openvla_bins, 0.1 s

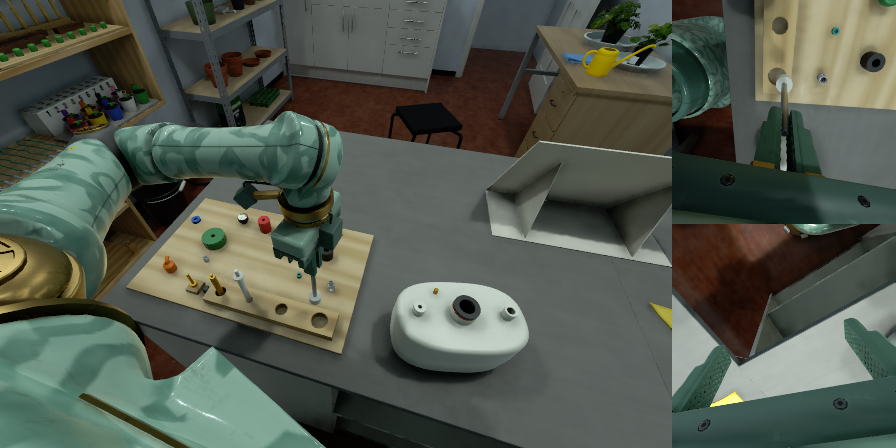R 369 319 261, 0 68 73, -82 -42 39, 110. L -38 65 467, 0 68 73, 43 -66 61, 7. Base. Head 35 47. Camera 597, 0 -68 -74

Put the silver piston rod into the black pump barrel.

128 128 128 128 128 128 255 145 124 121 128 128 128 0 128 128 128 128 128
